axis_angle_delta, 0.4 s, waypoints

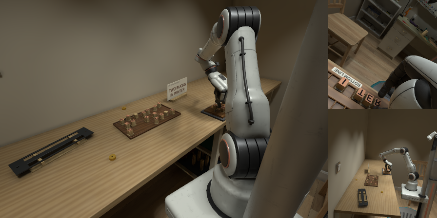R 415 -363 854, -3 0 -100, -99 -15 3, 10, tips 22 44 176, 22 89 178, 9 62 94, -14 59 84, -31 58 75. Base. Camera -101 355 1264, 75 -48 -46, -54 -84 -2

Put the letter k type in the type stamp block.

position: 2.0 4.9 3.1; rotation: 0.18 -0.17 0.97 0.5; gripper: 2.5; thumb: 0.0 -1.0 0.0; index: -0.1 0.9 0.0; middle: 0.0 -0.1 0.9; ring: 0.0 -0.3 0.7; little: 0.1 -0.2 0.6
base: 0.0 0.0 0.0
